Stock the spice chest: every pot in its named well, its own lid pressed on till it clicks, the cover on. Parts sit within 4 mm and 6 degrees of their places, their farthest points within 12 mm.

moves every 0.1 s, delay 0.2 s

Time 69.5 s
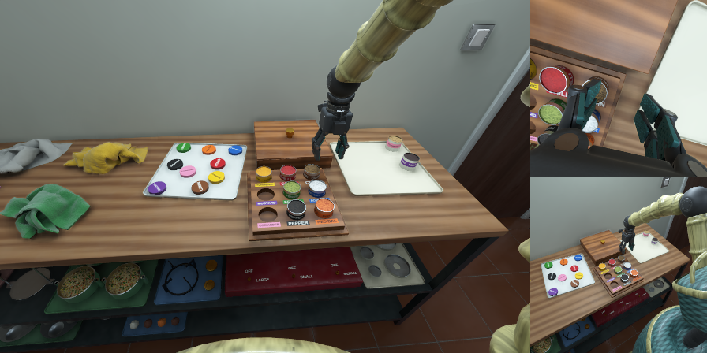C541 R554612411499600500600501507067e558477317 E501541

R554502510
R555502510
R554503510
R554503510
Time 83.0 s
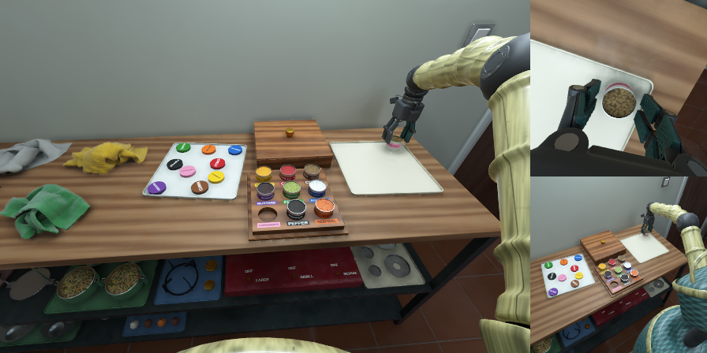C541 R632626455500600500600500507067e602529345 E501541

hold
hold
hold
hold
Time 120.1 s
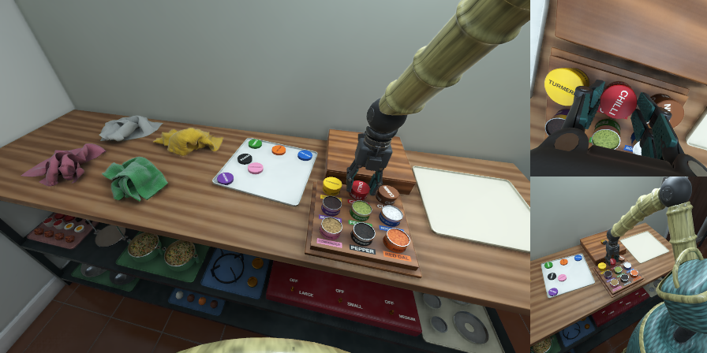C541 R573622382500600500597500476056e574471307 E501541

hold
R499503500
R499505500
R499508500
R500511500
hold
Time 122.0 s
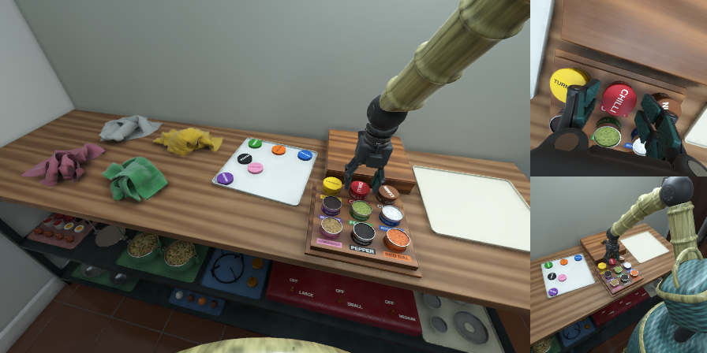C541 R572619383500600500597500477068e574469305 E501541

R453501522500491500500
R452504522500491500500
R452504522500491500500
R452504523500491501500
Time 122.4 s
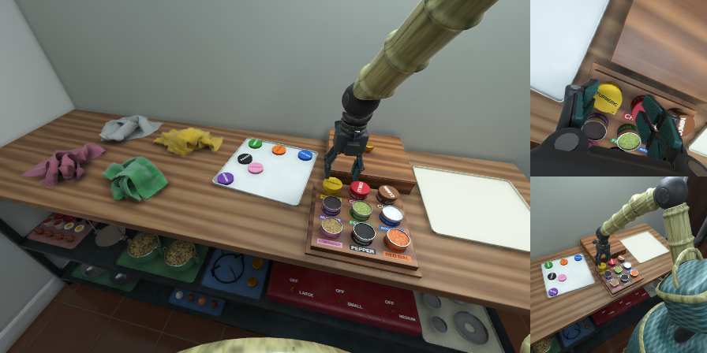C541 R555616391500600500599500488071e565471308 E501541

R452504522500491501500
R452504522500491501500
R452504522501491500500
R452504522501491500500
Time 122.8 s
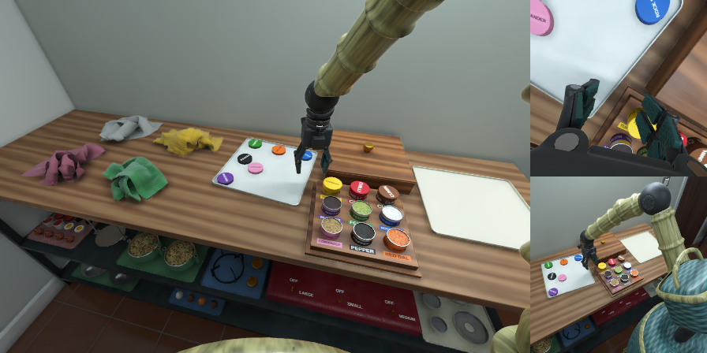C541 R534618401500600499600500502071e554476316 E501541

R452504523501491501500e481519518
R453505523500491501500e482520519
R454508522500491500500e479522519
R456512520501491500500e478524518
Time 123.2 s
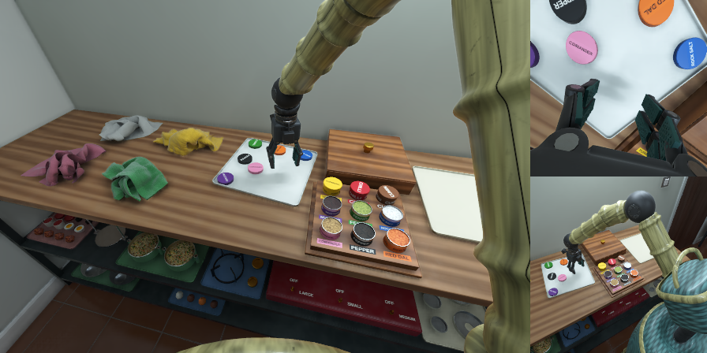C541 R512619411500600500599500516071e544484324 E501541

R461516517501492501500
R475517512
R489515506501498500500
R496509501
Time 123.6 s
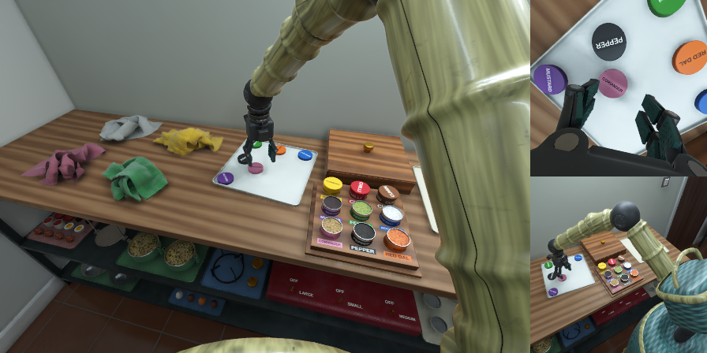C541 R493624419500600499596500529071e535494332 E501541

hold
R501500500500500501500
R501500500
hold
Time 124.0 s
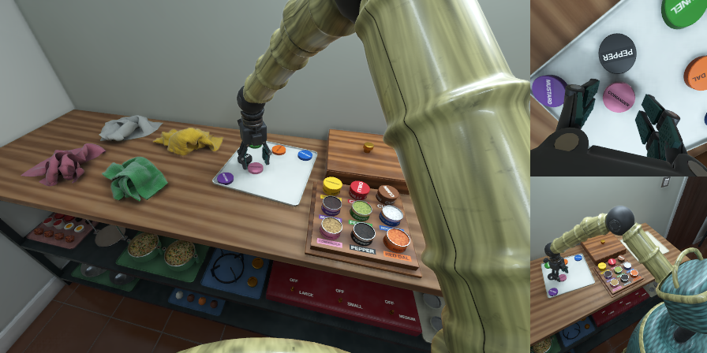C541 R490629421501600500595499531071e532498335 E501541

R500504499
R500508499
R500510499
R500508500
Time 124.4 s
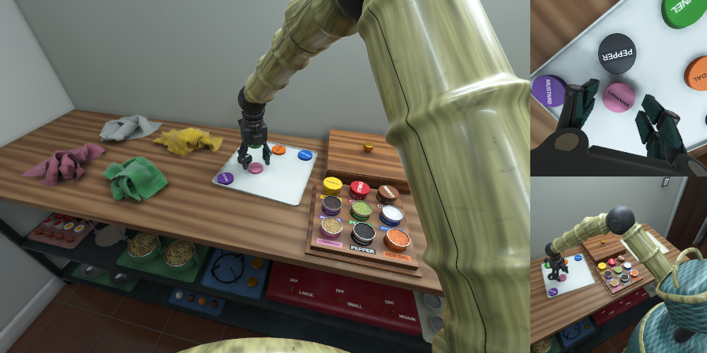C541 R490629421500600500595500531071e532498335 E501541

R500506500
R500504500500500500475
hold
R500501500
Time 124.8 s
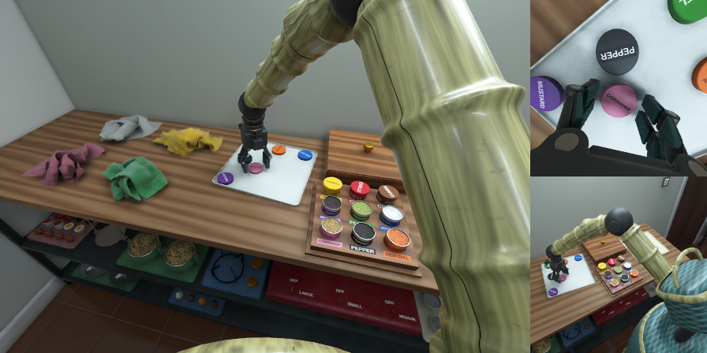C541 R490633421500600500595500531071e532500336 E501541

hold
hold
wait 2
R502492497500501500500
R506484492500502500500
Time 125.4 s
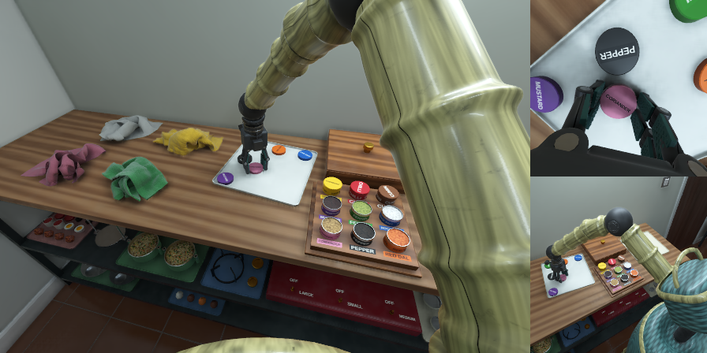C541 R490634421500600500595500531055e532500337 E501541

R514479481500504500500
R521479471500506500500
R526483464500507500500
R528488460499508500500
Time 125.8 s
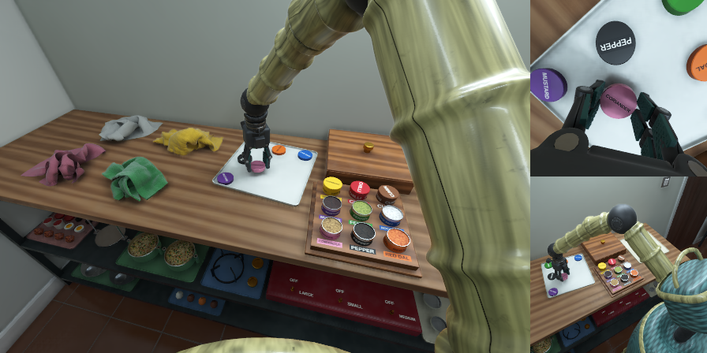C541 R493628417500600500596500528055e534494332 E501541

R529492459499509499500
R530493459499509499500
R530493458499509500500
R530494458499509500500
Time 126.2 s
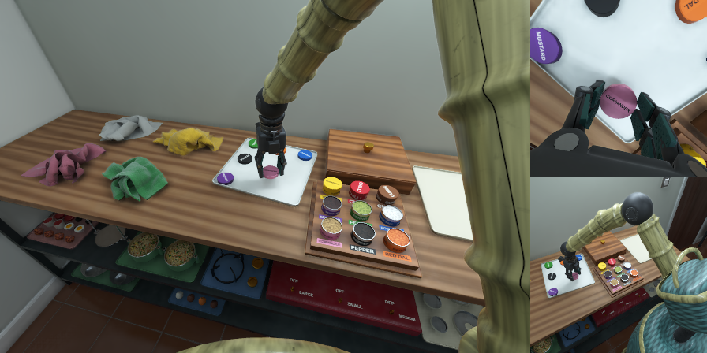C541 R505622400500600501599500516055e539480320 E501541

R530495459499509500500
R529494459499509499500
R529494458499509499500
R529494458499509500500
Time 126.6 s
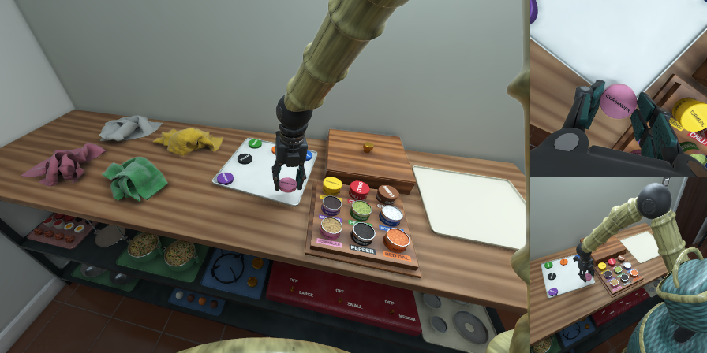C541 R518620382499600500600501502055e544470308 E501541

R530495459499509500500
R530496460500508500500
R528498461500508499500
R524500465499507499500
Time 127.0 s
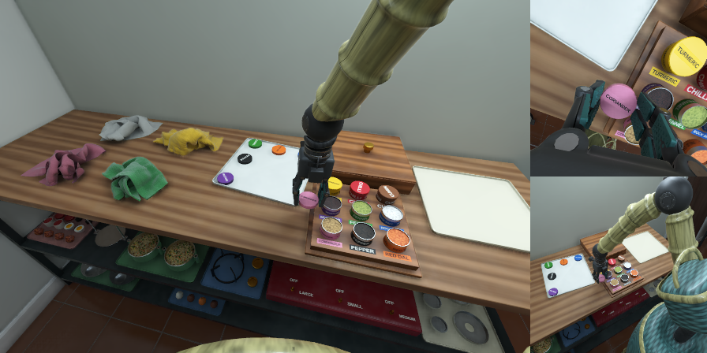C541 R531617363499600500599501488055e549462295 E501541

R517504476499505499500
R511506486499503500500
R505505494499502500500
hold
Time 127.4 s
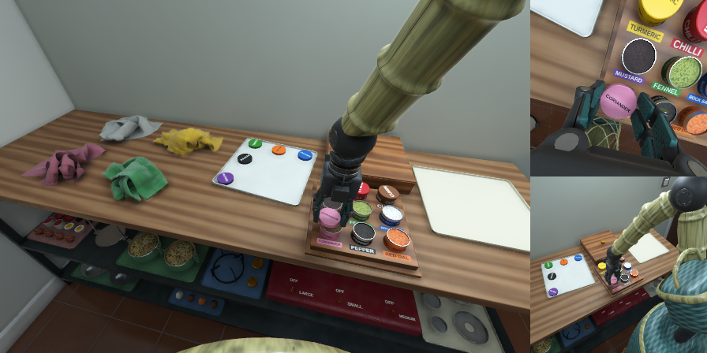C541 R542618349500600500598500478055e553457286 E501541

hold
hold
hold
R500501500
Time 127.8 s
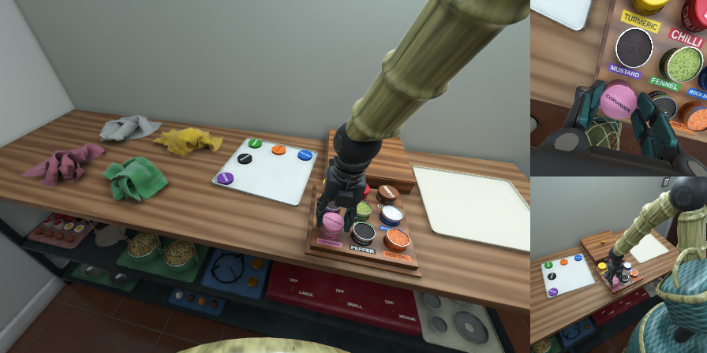C541 R543619347500600500597500476055e553458286 E501541

R499503500
R499504500
R500504500
R500504500
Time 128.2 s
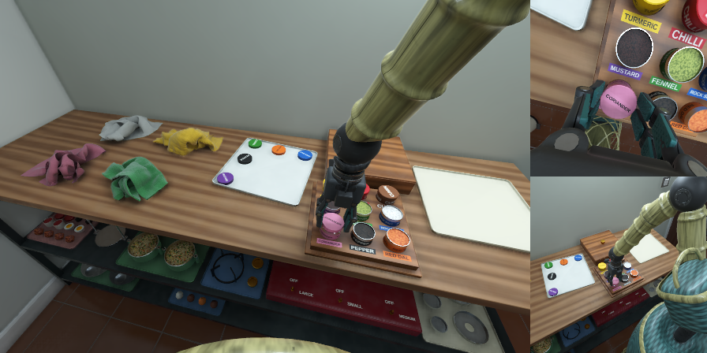C541 R543619347500600500597500476055e553458287 E501541

R500505500
R500505500
R500505500
hold
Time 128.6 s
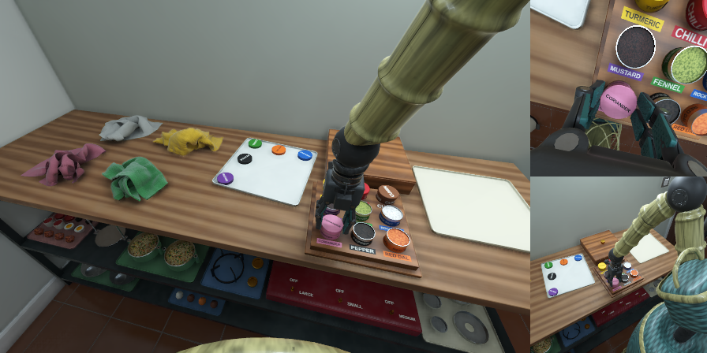C541 R543622347500600500597500476055e553459289 E501541

R500500500
hold
hold
hold
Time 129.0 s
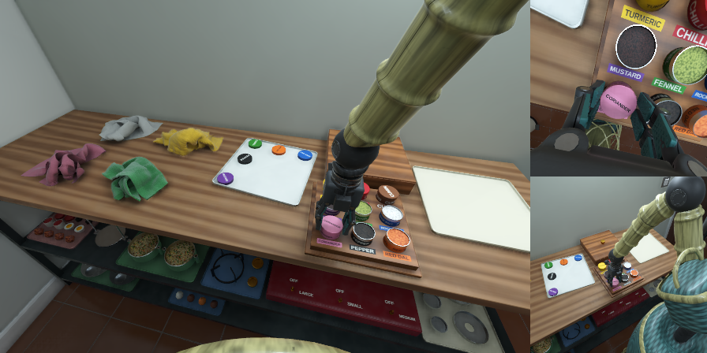C541 R543622347500600500597500476055e553459289 E501541

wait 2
R500502499
R500505499
R500507500
R500509500500500500500
hold
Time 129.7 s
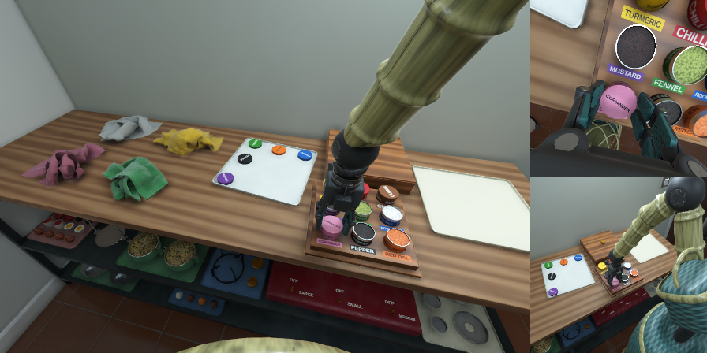C541 R543622347500600500597500476055e553459290 E501541

hold
hold
R500503500
R500500500500500500512
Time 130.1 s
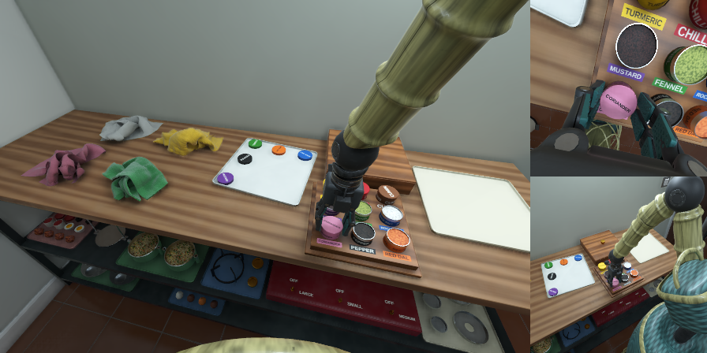C541 R543623347500600500597500476055e553460291 E501541

hold
hold
hold
hold
hold
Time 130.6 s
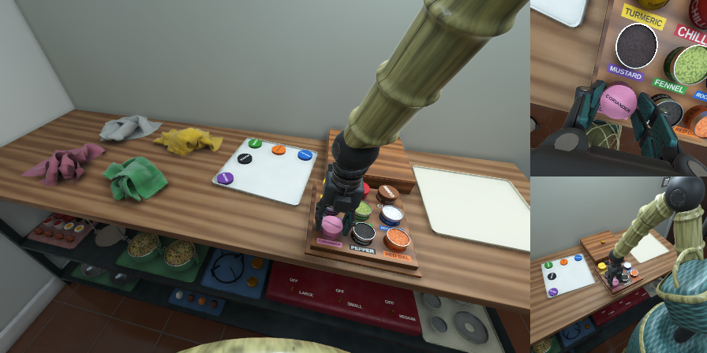C541 R543623347500600500597500476055e553459290 E501541

hold
hold
R499498501
R499490503
R498481507500500500503
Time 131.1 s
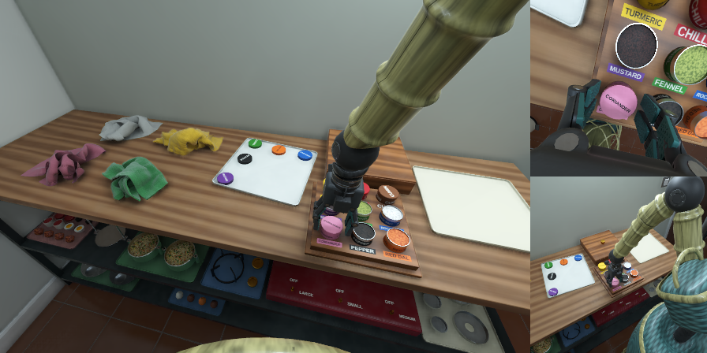C541 R543623347500600500597500476068e553459290 E501541

R494478521
R489480535500501500500
R486490546500502500500
R485498551
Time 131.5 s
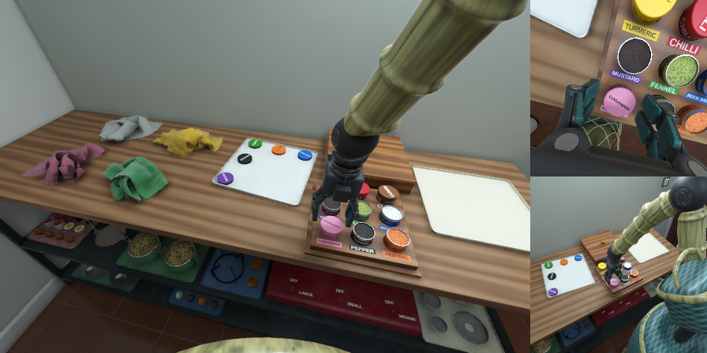C541 R542616352500600500597500476071e553458287 E501541

R485504552500501500500
R485507552500502500500
R485508551
R485507551501501500500
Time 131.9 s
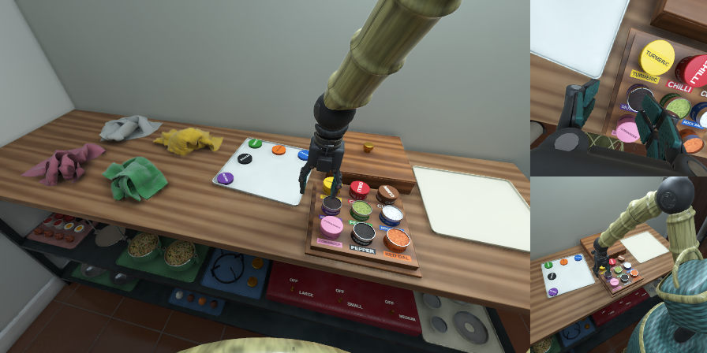C541 R536614373500600499597500474071e549463297 E501541

R485507551501501500500
R485508551501502500500
R485508551
R485507552501501500500
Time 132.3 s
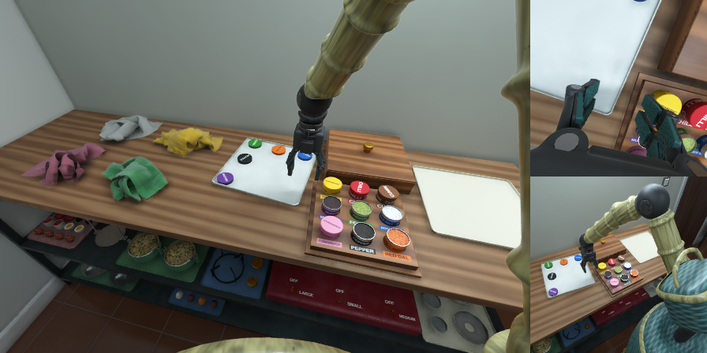C541 R529617396500600499596500472071e543474313 E501541

R485507552501502500500
R485508551
R485509551501501500500
R485509551501502500500
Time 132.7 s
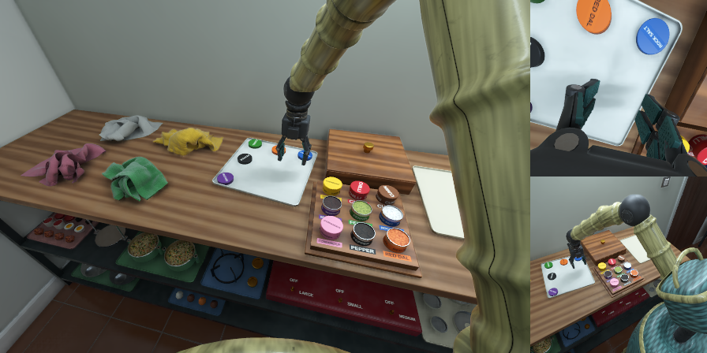C541 R522620419500600499595500470071e539487326 E501541

R486510549
R487512543502501500500
R491512531
R495511518
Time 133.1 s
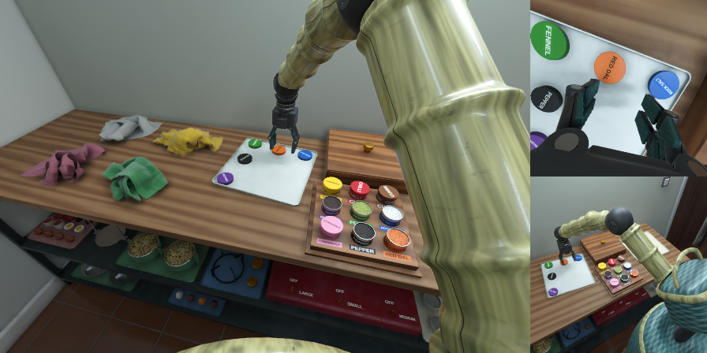C541 R516624441500600499595500468071e535504340 E501541

R499506508
R500502502
hold
hold
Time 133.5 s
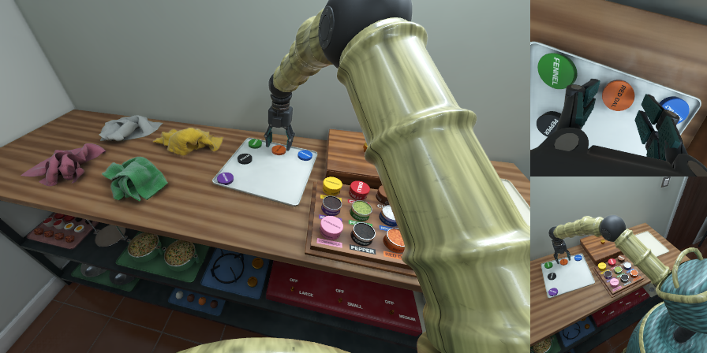C541 R513629450500600500594500467071e533514345 E501541

hold
R499505500
R499509500
R500510500
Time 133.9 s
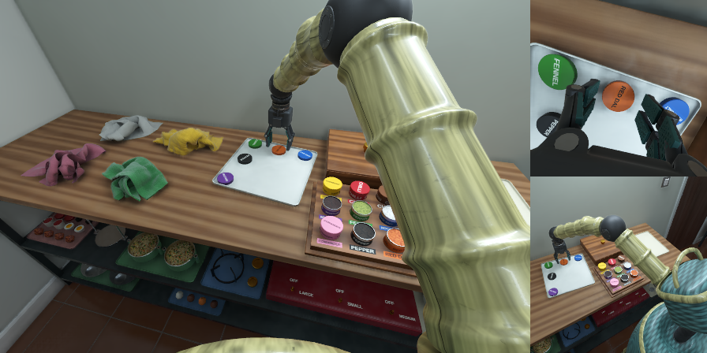C541 R513629450500600500594500467071e533514345 E501541

R500508500
R500506500
R499504500500501500476
R499503500
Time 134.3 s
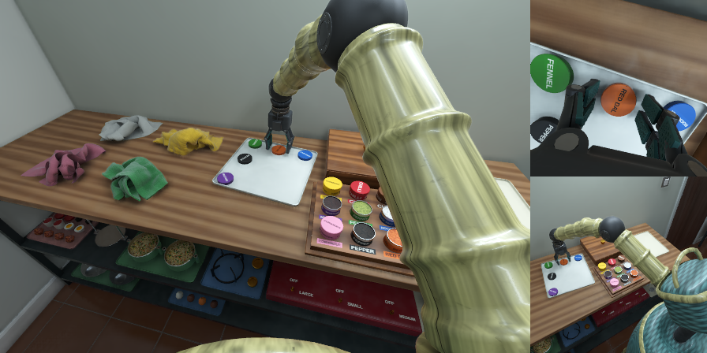C541 R513633450500600500594500467071e533516346 E501541

R500502499500500500500
hold
hold
hold
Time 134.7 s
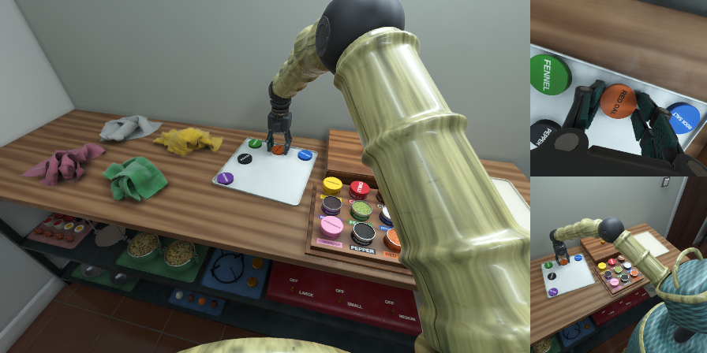C541 R513634450500600500594500467056e532516347 E501541

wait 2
R500491500
R501480499
R504467493
R509463484e510469483
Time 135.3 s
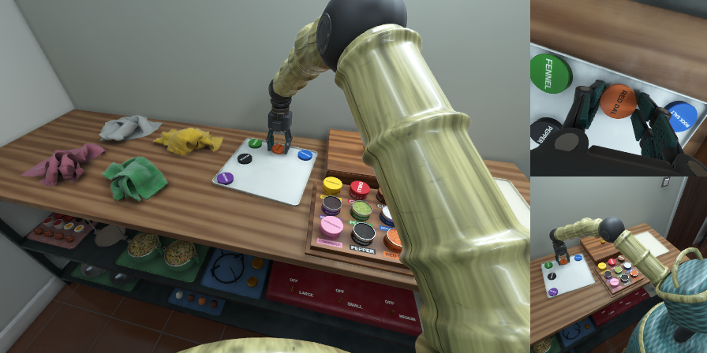C541 R513631450500600500594500467056e532516346 E501541

R517471472499499500500
R524484461
R527493457499499500500
R528496455
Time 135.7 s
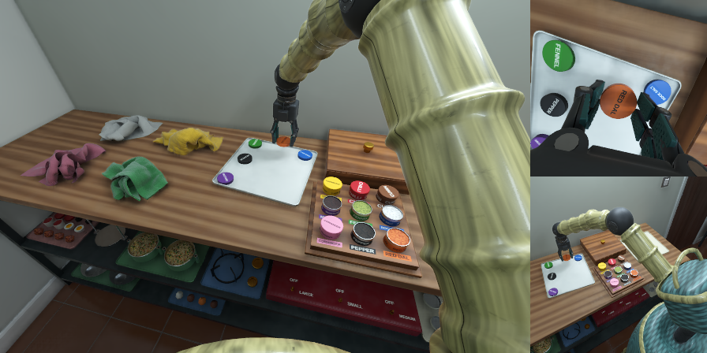C541 R519618441500600500595500467056e536503339 E501541

R528498455500498500500
R528499455
R528499455499499500500
R528499455
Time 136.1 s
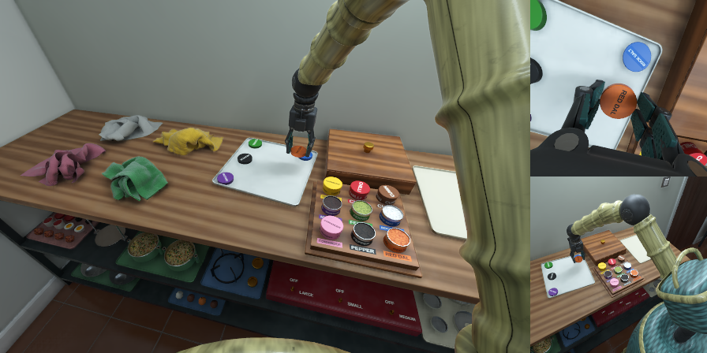C541 R531617421500600501595501469056e544487327 E501541

R528499456499499499500
R528499456
R527499455499499500500
R527499455499499500500
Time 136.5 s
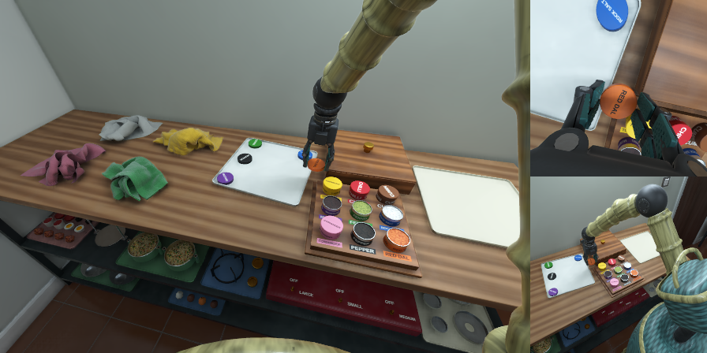C541 R543616402500600501596500471056e551476316 E501541

R528499456499498500500
R527499456
R528499456
R527498456499499499500
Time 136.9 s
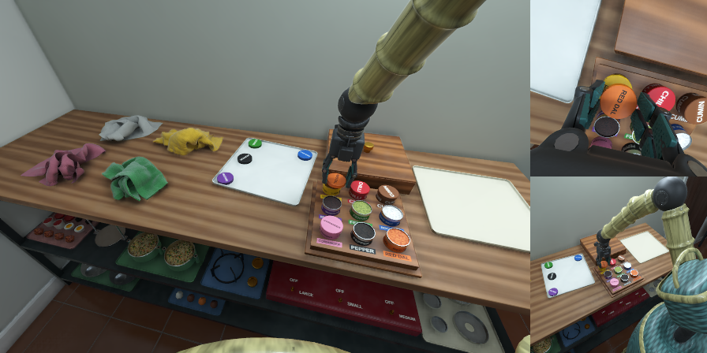C541 R555616382499600501596501473056e560468305 E501541

R527498456
R527499456499499500500
R528499456500499500500e523489472
R528500456500499500500
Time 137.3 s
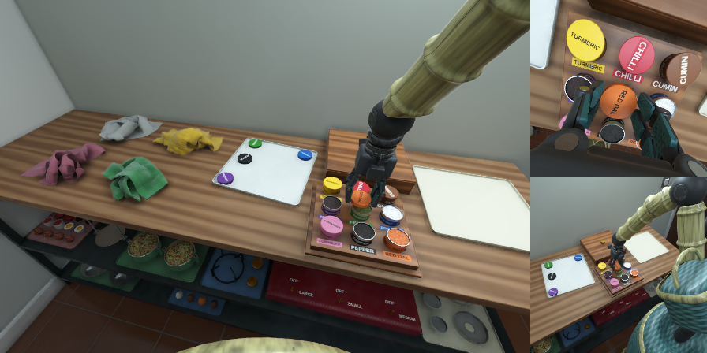C541 R568616363500600500597500474056e567461292 E501541

R525502458499499499500
R522504463499499499500
R516507474
R510508485
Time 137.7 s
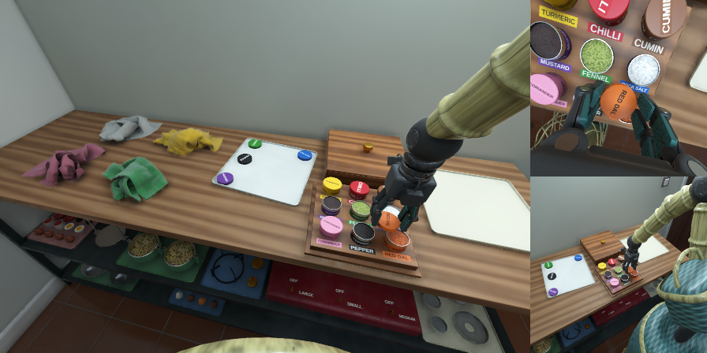C541 R579617344500600500597501476056e576457280 E501541

R505505494
R501501498
hold
R500500500
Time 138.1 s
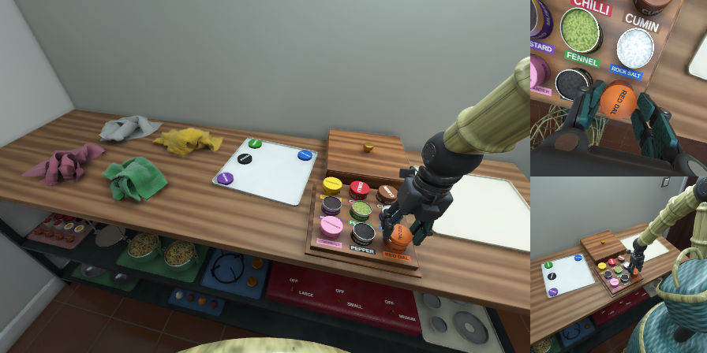C541 R583619338500600500597500476056e579457277 E501541

hold
hold
R500500500
R501502501
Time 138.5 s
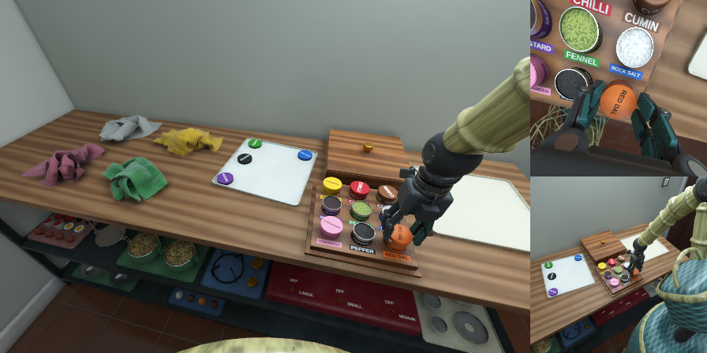C541 R583619338500600500597500476056e579457278 E501541

R501504501
R500504500
R500504500
R500505500
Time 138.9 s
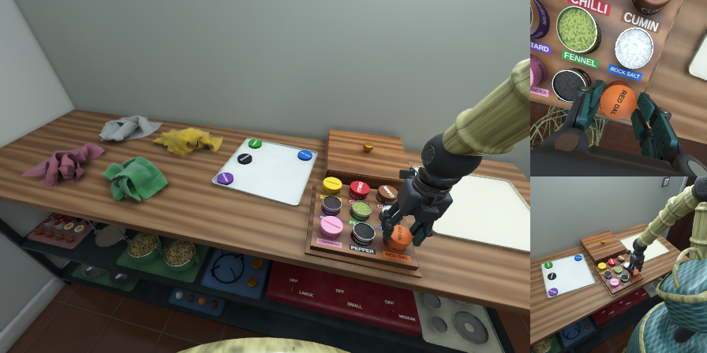C541 R584620338500600500597500476056e579457279 E501541

R500505500
R500505500
R499503500
R499503500
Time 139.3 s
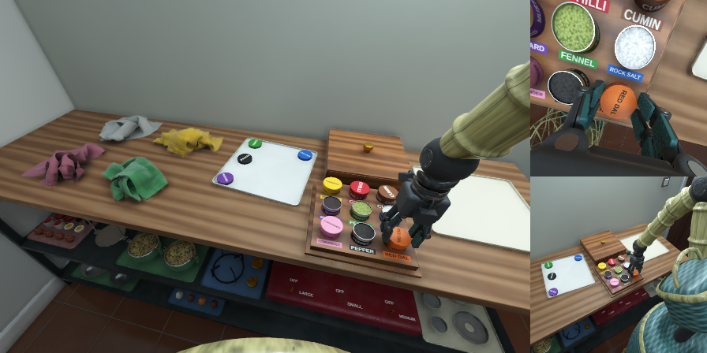C541 R584622338500600500597500476056e579458281 E501541

hold
hold
R500506499
R500508499
R500508500
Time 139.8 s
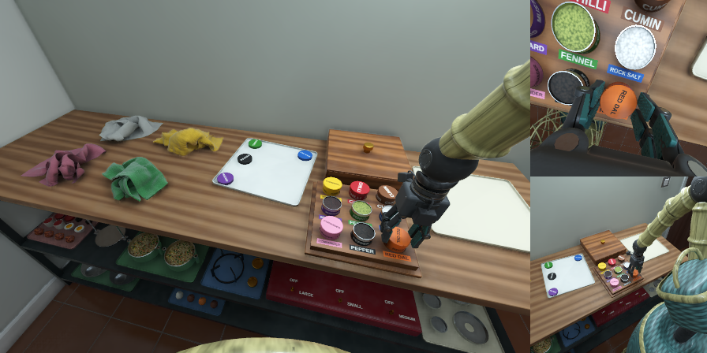C541 R584622338500600500597500476056e579458282 E501541

hold
hold
R500504500
R500500500500499500512
